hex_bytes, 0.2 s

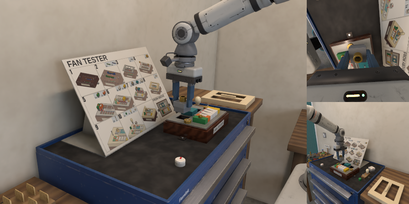R 98 276 866, -1 100 -1, -75 0 66, 44. Camera 389, 0 30 95, 100 -1 0

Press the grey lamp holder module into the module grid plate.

71786A7FD8088016D1AE9
